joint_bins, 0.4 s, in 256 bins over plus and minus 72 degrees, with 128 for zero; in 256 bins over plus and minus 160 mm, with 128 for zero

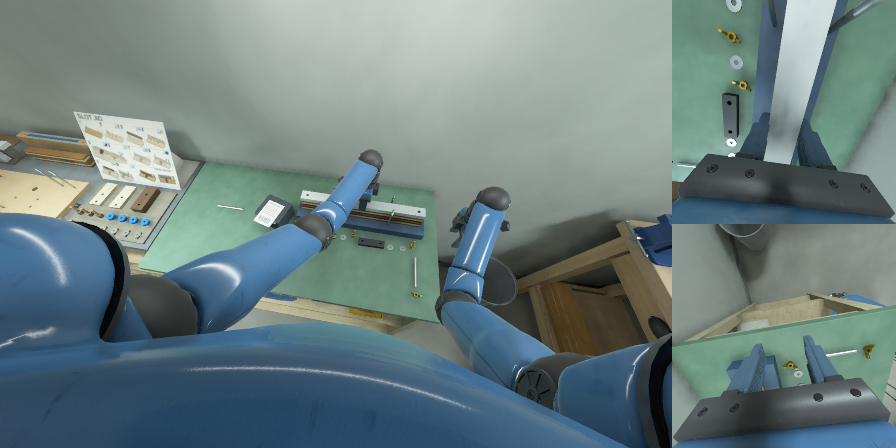R joints 17 21 89 0 -110 -107, 533 -352 131, 0 0 -100, -100 0 0, 54. L joints -22 44 48 0 -92 -69, 634 -6 121, 0 0 -100, 100 -1 0, 40. Torso joints 804. Base. Camera 96 11 854, 50 9 -86, 17 -99 0

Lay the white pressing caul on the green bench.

127 128 129 128 127 129 145 128 127 136 128 121 128 81 128 128 128 128
